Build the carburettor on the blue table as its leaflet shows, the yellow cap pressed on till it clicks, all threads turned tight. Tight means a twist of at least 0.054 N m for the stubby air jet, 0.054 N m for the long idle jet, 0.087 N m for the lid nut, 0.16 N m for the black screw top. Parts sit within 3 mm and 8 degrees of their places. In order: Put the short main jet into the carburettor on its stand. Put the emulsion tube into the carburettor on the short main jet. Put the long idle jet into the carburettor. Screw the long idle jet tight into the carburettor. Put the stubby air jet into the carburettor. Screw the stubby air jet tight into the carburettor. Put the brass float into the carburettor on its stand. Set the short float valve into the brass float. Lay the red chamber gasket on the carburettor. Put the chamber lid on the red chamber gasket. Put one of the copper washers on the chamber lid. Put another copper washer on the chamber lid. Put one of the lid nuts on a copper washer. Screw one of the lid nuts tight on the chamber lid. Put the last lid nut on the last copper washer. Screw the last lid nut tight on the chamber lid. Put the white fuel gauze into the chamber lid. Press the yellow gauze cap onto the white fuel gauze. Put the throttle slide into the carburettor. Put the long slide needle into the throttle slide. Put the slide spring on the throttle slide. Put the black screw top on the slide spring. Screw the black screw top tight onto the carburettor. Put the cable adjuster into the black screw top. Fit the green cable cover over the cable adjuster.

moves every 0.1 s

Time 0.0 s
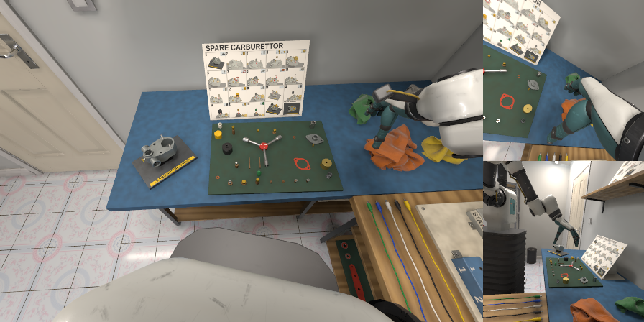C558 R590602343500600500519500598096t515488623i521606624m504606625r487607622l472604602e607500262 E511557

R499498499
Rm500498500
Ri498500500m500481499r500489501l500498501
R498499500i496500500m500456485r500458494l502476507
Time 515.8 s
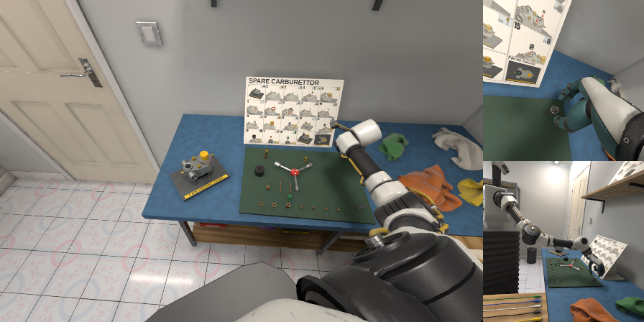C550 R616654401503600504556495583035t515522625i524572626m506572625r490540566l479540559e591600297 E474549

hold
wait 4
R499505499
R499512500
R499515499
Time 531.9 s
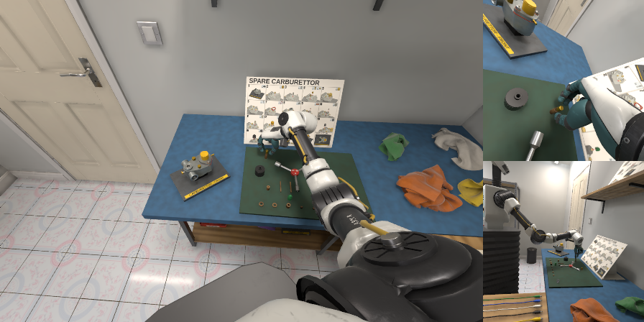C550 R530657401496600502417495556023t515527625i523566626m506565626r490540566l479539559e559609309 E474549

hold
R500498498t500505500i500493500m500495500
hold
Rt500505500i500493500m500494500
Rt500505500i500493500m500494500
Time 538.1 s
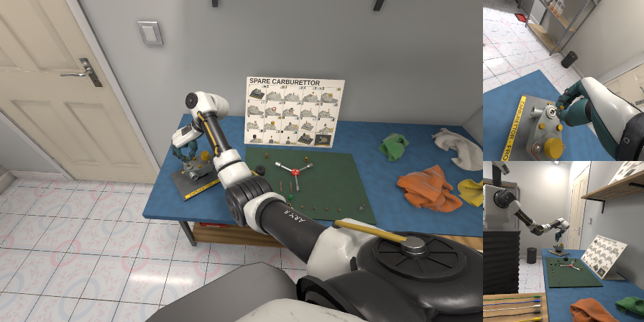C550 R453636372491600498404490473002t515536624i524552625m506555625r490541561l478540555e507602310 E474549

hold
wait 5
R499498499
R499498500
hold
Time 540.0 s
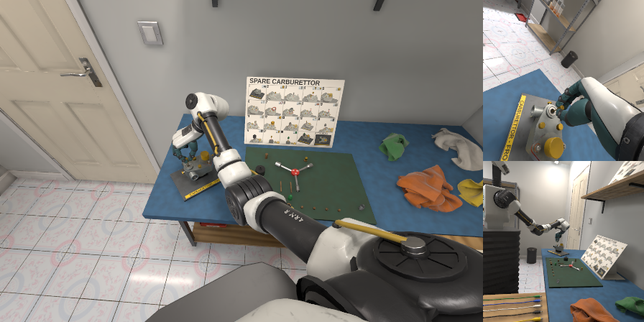C550 R453637372491600498404490473002t515536624i524552625m506555625r490541561l478540555e507602310 E474549

R500508498
R500510498
R500510498
R500509498
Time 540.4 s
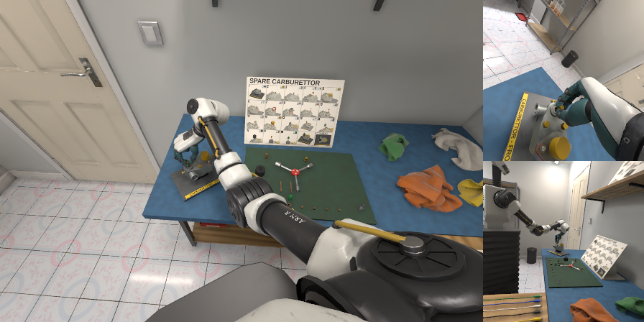C550 R453642372491600498404490473002t515536624i524552625m506555625r490541561l478540555e508603309 E474549

R499504498
hold
hold
hold
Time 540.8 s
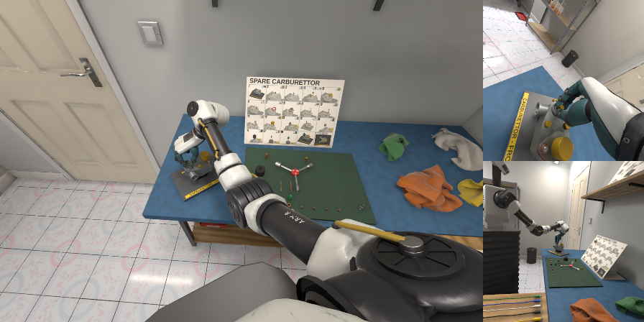C550 R453643372491600498404490473002t515537624i524553625m506555625r490541561l478540555e508603309 E474549

hold
Rt500502500i500499500m500499500
Rt501500500i500499500m500499500
R500499499t500498500i500502500m500502500
Rt500495500i500504500m500504500
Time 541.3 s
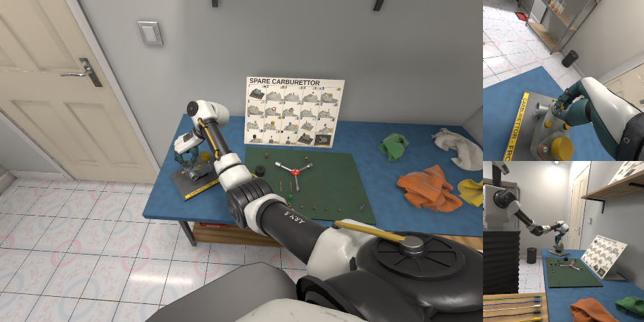C550 R453643372491600498404490473003t515536624i525553626m506555626r490541561l478540555e508603309 E474549

Ri500505500m500505500
hold
Rt500497500i500503500
Rt500501500i500503500r500500502l500500502
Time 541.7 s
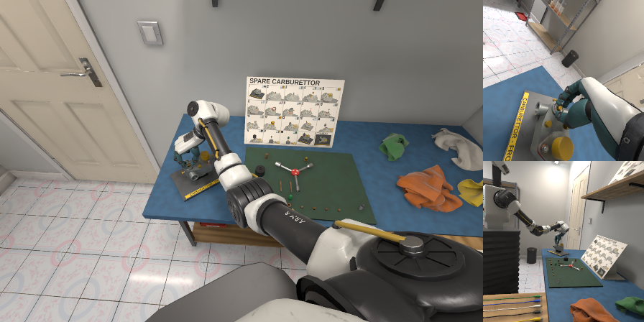C550 R453643372491600498404490473012t515532624i525558626m506560626r490541561l478540555e508603309 E474549

Rt500501500i499503500r500499503
hold
Rr500500502l500500502
Rr500500502
hold
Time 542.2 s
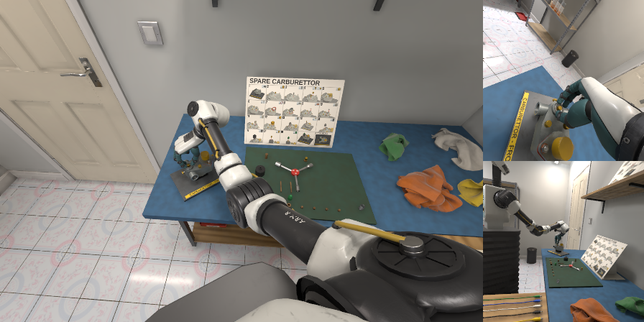C550 R453643372491600498404490473013t515532624i524561626m506560626r490540565l478540558e508603309 E474549

hold
R499494498r500500501l501499501
R500489498
R502483499
R507480499500501500500t500495500i500505500m500506500
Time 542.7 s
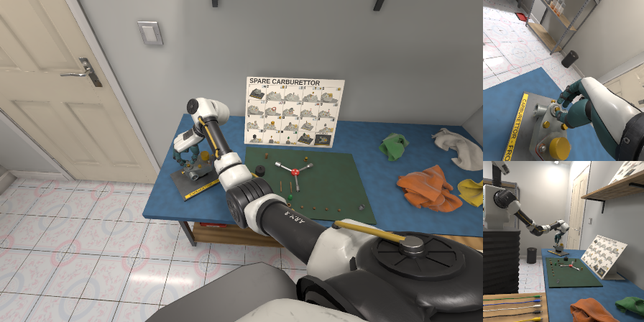C550 R453640371491600498404490473013t515533624i524561626m506560626r490540566l479539559e508603309 E474549

R523480500500502499500t500492500i500508500m500509500
R540484500500504498500
R551491500500505497500
R551496500500505497500
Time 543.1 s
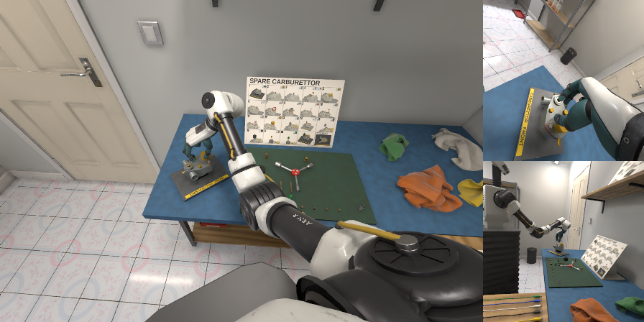C550 R467634372493600499403493478029t515525624i524569626m506569626r490540566l479539559e517608309 E474549

R539499500500503498500
R525499500500502498500
R511498499
hold
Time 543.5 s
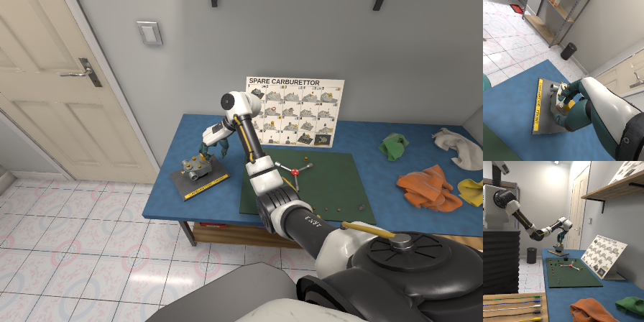C550 R479634373495600499402495481029t515525624i524569626m506569626r490540566l479539559e526611309 E474549

hold
hold
hold
B499499496
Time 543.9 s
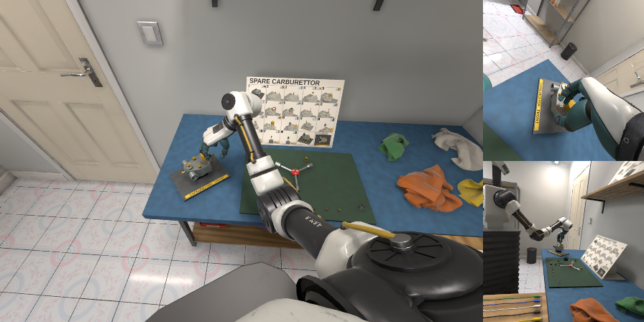C550 R479634372495600499402495481029t515525624i524569626m506569626r490540566l479539559e526611309 E474549

B496498483
B493496466
B489495451
B487493440
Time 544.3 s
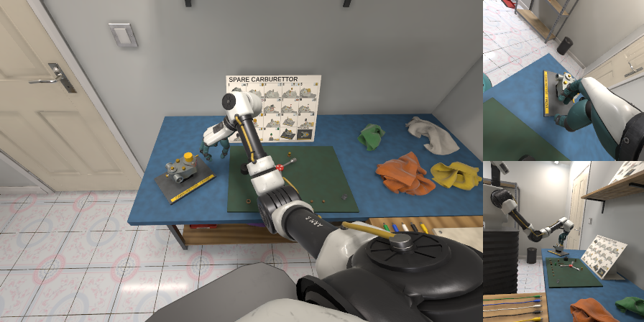C550 R480634372496600499402495481029t515525624i524569626m506569626r490540566l479539559e524611309 E474549

B485493434
B485493435
B487494440
B490495452
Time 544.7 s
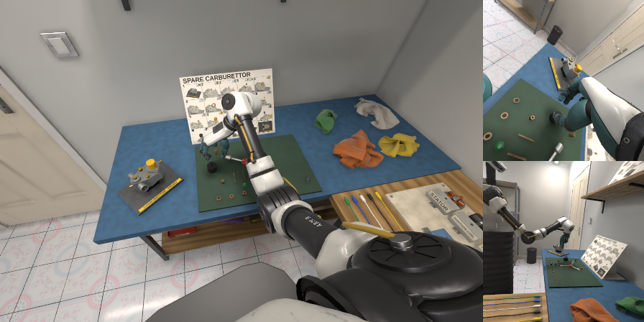C550 R479634373495600499402495481029t515525624i524569626m506569626r490540566l479539559e523611310 E474549

B493496467
B496498485
hold
hold
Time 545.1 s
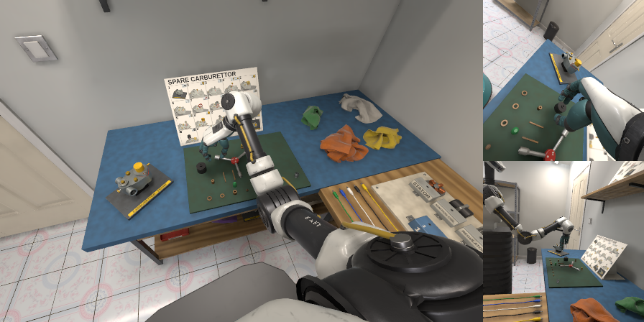C550 R479634373495600499402495481029t515525624i524569626m506569626r490540566l479539559e525611309 E474549

hold
hold
hold
R511498498500501500500
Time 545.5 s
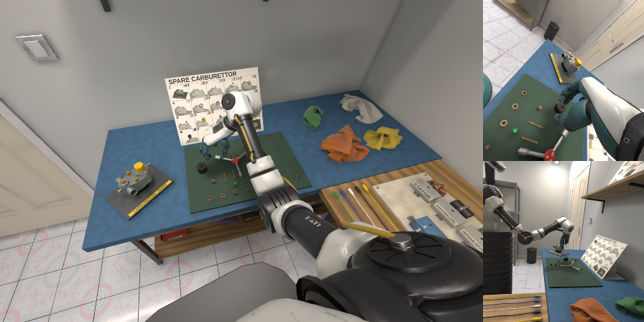C550 R480634372495600499402495481029t515525624i524569626m506569626r490540566l479539559e526611309 E474549

R523498499500502500500
R540498501500504500500
R552499501500505500500
R560499501500506500500
